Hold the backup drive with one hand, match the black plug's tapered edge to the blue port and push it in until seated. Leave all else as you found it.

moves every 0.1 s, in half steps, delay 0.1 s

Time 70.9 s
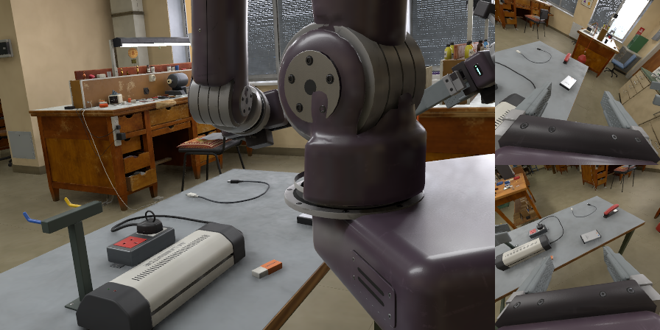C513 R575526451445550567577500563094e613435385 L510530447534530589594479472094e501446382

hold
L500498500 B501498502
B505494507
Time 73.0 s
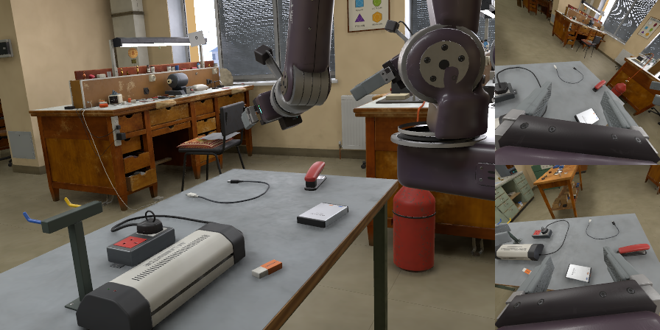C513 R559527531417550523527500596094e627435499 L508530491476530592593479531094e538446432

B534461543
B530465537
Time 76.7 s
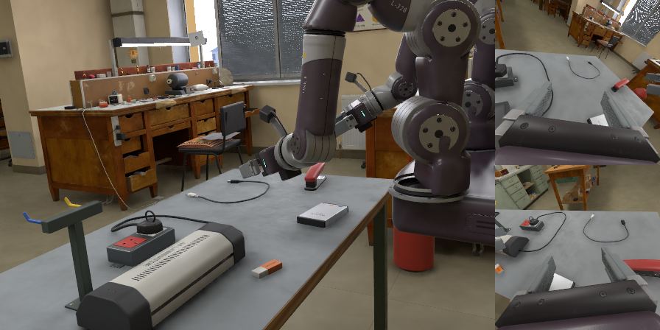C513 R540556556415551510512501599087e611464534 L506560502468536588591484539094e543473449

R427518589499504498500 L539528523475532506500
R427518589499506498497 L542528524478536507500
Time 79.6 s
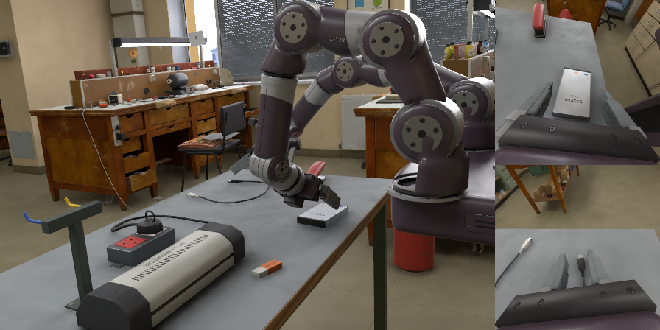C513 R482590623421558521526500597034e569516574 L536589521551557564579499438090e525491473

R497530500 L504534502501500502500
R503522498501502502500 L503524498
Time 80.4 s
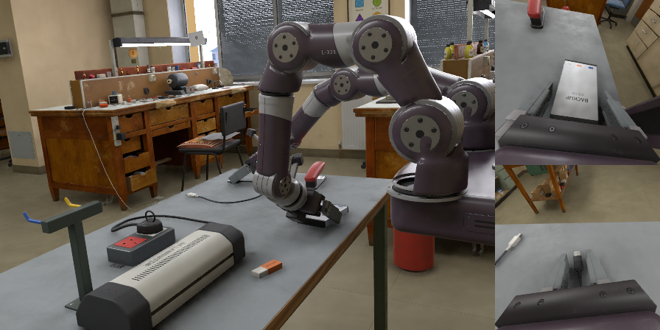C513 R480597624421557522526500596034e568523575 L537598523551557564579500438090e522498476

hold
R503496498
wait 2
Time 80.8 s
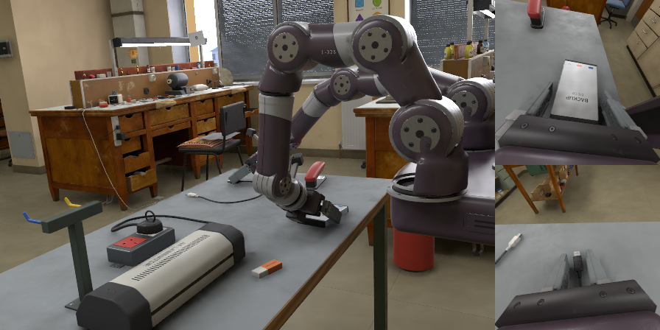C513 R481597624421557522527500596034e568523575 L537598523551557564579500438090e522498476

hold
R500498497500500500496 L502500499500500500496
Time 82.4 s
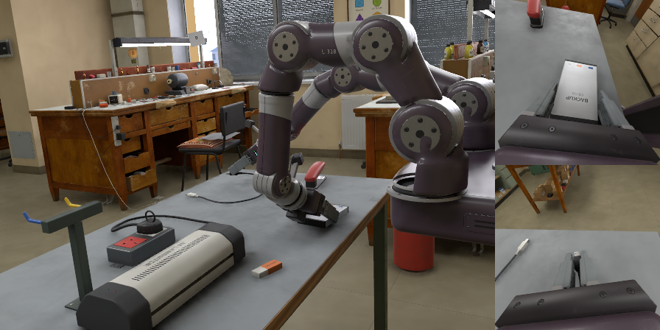C513 R481585623421559518522499598015e569514574 L537598522551557564578500438075e522498476

R542420456500472487500
R566450434500470487500
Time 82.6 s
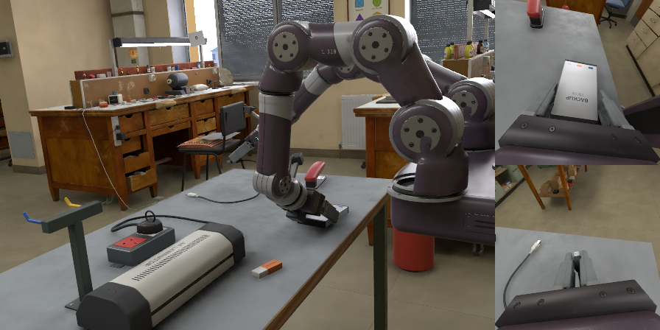C513 R483578621422561513515498599015e571509574 L537598522551557564578500438075e522498476

R581476421499470488500
R586492414497468490500
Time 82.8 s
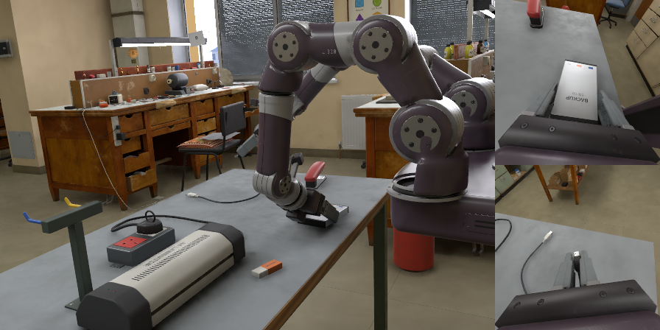C513 R493574611424565504503497600015e577496571 L537598522551557564578500438075e522498476

R586498414498468491500
R586500414497468492500
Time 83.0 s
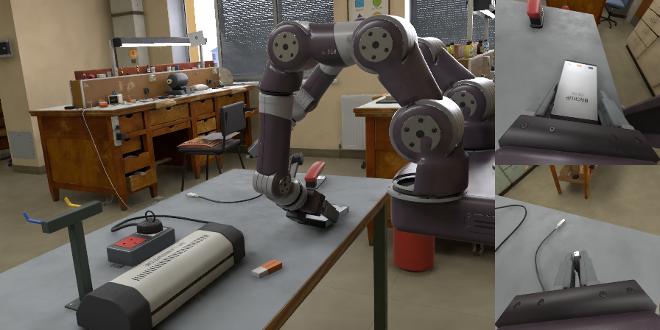C513 R500574605426567497494498600015e579492570 L537598522551557564578500438075e522498476

R587500413497468492500
R587500413496466495500
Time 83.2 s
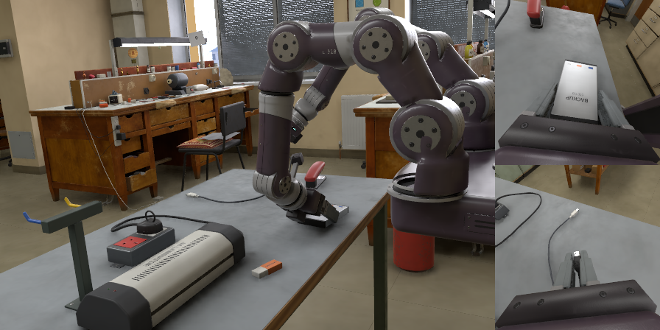C513 R511574593429569487481499598015e585485567 L537598522551557564578500438075e522498476

R586498414496466498500
R586498414496468498500
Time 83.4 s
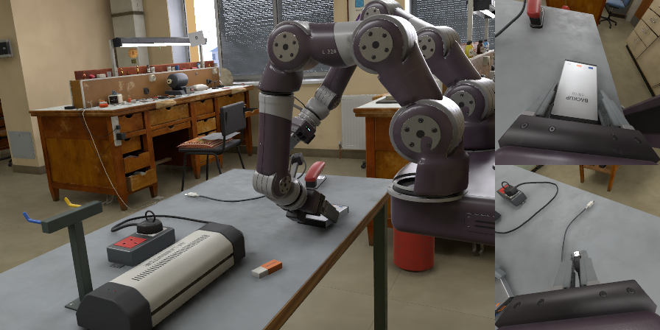C513 R518574587431569480472499596015e587483566 L537598522551557564578500438075e522498476

R587498413497468500500
R587498413496468501500
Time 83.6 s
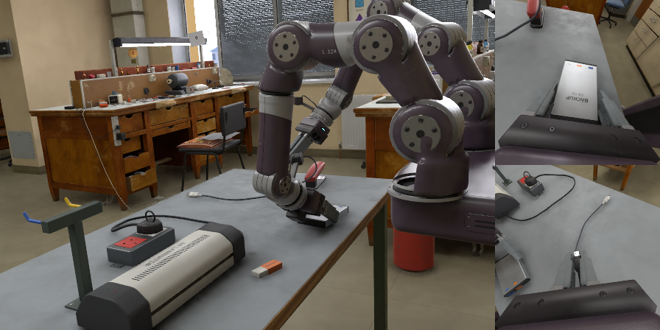C513 R527574578433569472462500592015e591479564 L537598522551557564578500438075e522498476

R587498413494468502500
R587498413494468505500
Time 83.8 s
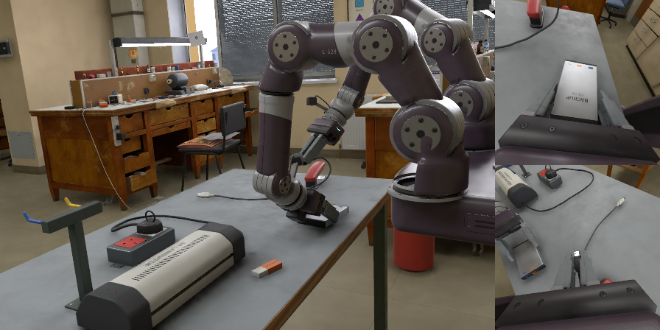C513 R536574569436568464452501588015e595477562 L537598522551557564578500438075e522498476

R586498414495468506500
R585504417493468508500
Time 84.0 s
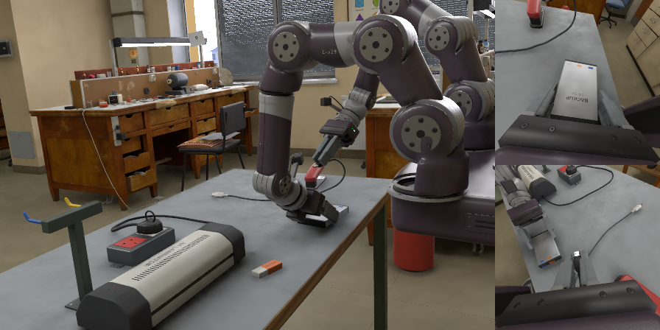C513 R545574560439566456442501582015e598475561 L537598522551557564578500438075e522498476

R576528421493468508500
R561552430492470509500
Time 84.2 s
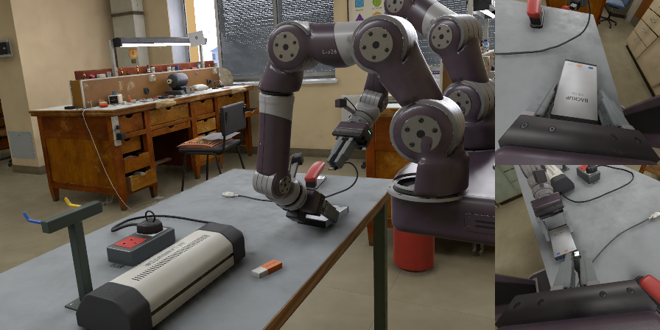C513 R554575551442563448434501575015e601474561 L537598522551558564578500438075e522498476

R534568455493476508500 L500500500
R512574476495482506500
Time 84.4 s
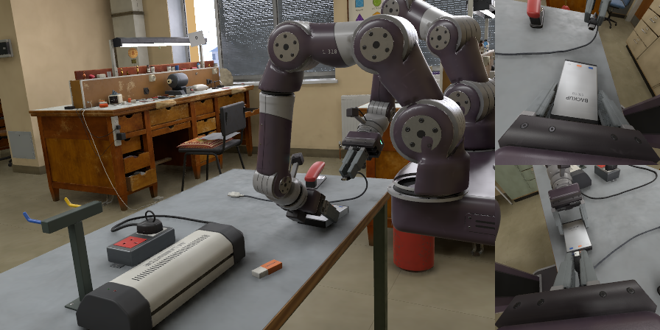C513 R560583544447559439425501566015e598483567 L537598522551558564579500438075e522498476

R502568486498488504500
R500554490
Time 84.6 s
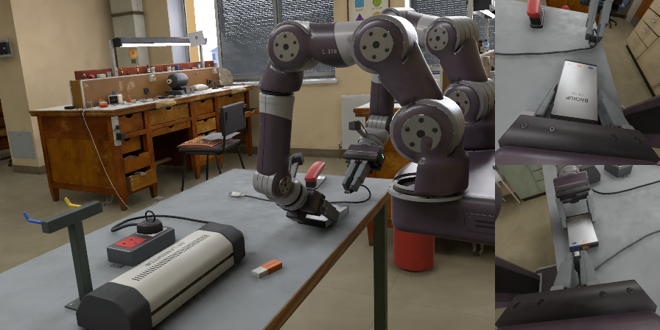C513 R560591543449556435422501562015e597492568 L537598522551558564578500438075e522498476

R500534493
hold
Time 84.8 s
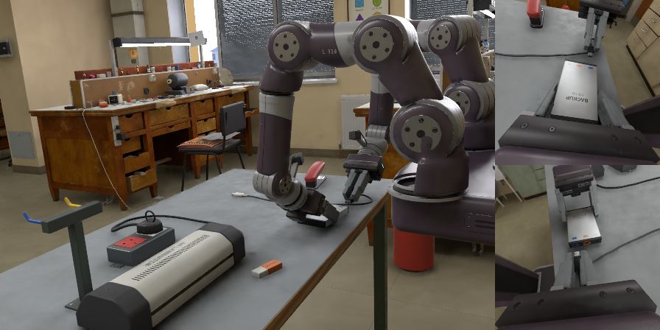C513 R559595542449557435421501562015e597496567 L537598522551558564578500438075e522498476

hold
hold
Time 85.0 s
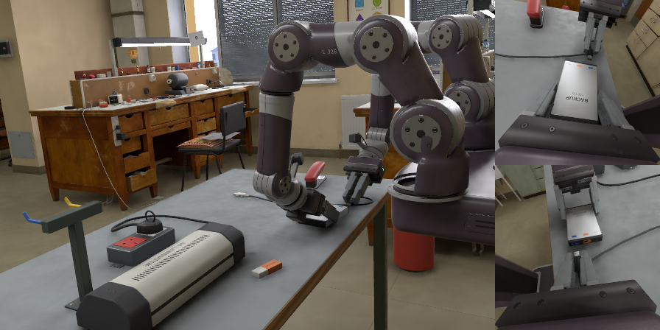C513 R559596542449557435422500562015e597496567 L537598522551558564578500438075e522498476

R500498500
hold
Re502502496
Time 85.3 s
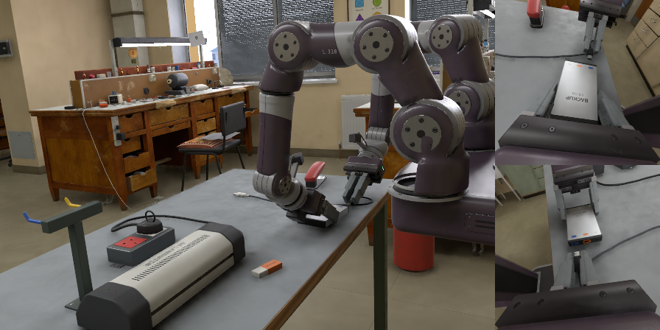C513 R559596542449557435422500562015e597496567 L537598522551558564578500438075e522498476

R500500500 Le495502504
hold
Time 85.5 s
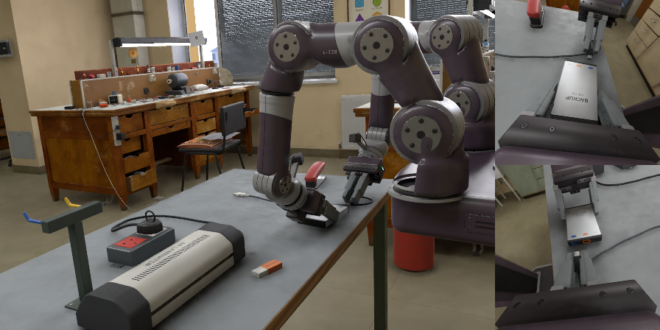C513 R559596542449557435422500562015e597496567 L537598522551558564578500438075e522498476

R500500500
hold
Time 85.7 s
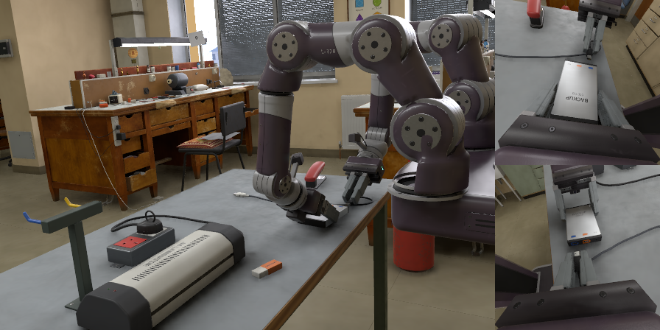C513 R559596542449557435422501562015e597496567 L537598522551558564578500438075e522497476

hold
R497498492e500500490
R494498485498500501500e501504484 Le500502500
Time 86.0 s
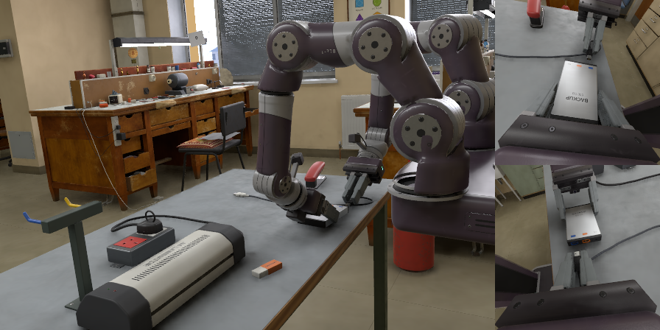C513 R559596542449557435422500562015e597496566 L537598522551558564579500438075e522498476

R494498482
R493498483
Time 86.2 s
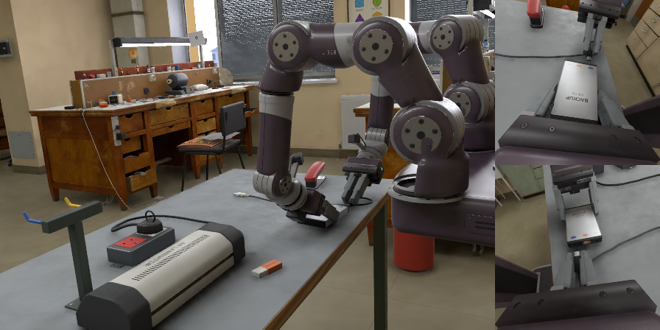C513 R558596541449557435422501562015e597497565 L537598522551558564579500438075e522498476

R493500488
R494500489
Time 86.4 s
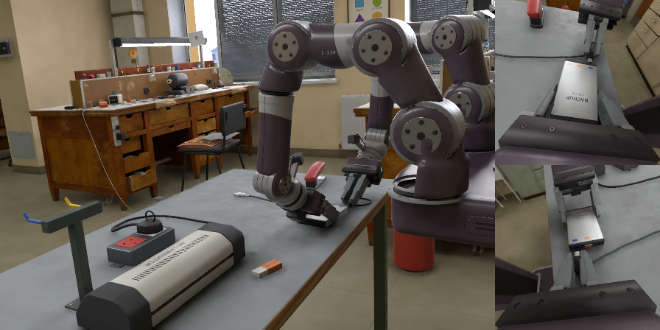C513 R557596539449556435422501562015e596497564 L537598522551558564579500438075e522498476

hold
hold
